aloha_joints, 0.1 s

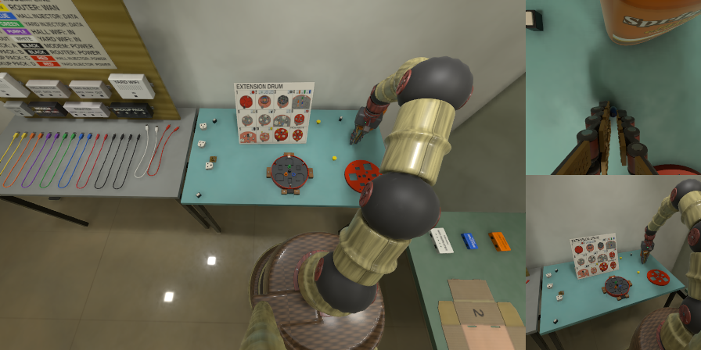R joints 27 33 29 75 0 43 -1, 616 -299 27, 0 -1 -100, -43 -90 1, 8. Torso joints 76. Base. Camera 41 183 860, 45 -3 -89, -8 -100 0
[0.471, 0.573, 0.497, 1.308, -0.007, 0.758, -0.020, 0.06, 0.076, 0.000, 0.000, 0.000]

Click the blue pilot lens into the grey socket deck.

[0.472, 0.568, 0.495, 1.310, -0.007, 0.764, -0.021, 0.00, 0.076, 0.000, 0.000, 0.000]
